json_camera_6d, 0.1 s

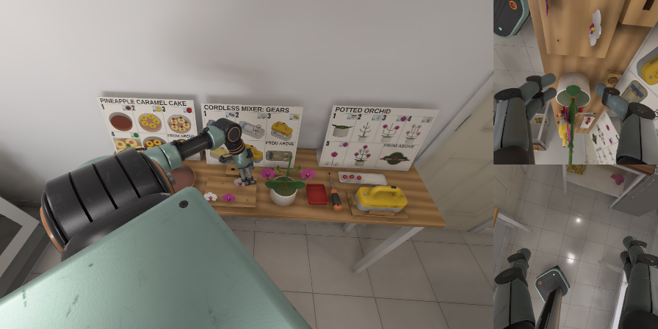R 568 313 -13, 46 57 68, 22 66 -71, 126, tips 0 -75 146, 12 74 147, -12 74 147. L 19 37 869, 34 61 71, 3 -77 64, 55, tips 0 37 145, 12 -36 146, -12 -35 146. Base. Head 50 50. Camera 833, 0 -64 -77
{"right": {"position": [0.568, 0.313, -0.013], "rotation": [0.858, -0.480, -0.182, 0.221, 0.665, -0.714], "gripper": 0.126, "thumb": [0.000, -0.075, 0.146], "index": [0.012, 0.074, 0.147], "middle": [-0.012, 0.074, 0.147]}, "left": {"position": [0.019, 0.037, 0.869], "rotation": [-0.940, 0.195, 0.281, 0.033, -0.767, 0.641], "gripper": 0.055, "thumb": [0.000, 0.037, 0.145], "index": [0.012, -0.036, 0.146], "middle": [-0.012, -0.035, 0.146]}, "base": [0.000, 0.000, 0.000], "head": [0.877, 0.872]}

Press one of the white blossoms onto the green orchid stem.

{"right": {"position": [0.569, 0.313, -0.012], "rotation": [0.858, -0.480, -0.181, 0.221, 0.664, -0.714], "gripper": 0.126, "thumb": [0.000, -0.075, 0.146], "index": [0.012, 0.074, 0.147], "middle": [-0.012, 0.074, 0.147]}, "left": {"position": [-0.022, 0.038, 0.906], "rotation": [-0.945, 0.169, 0.280, 0.050, -0.771, 0.635], "gripper": 0.056, "thumb": [0.000, 0.037, 0.145], "index": [0.012, -0.036, 0.146], "middle": [-0.012, -0.036, 0.146]}, "base": [0.000, 0.000, 0.000], "head": [0.875, 0.871]}
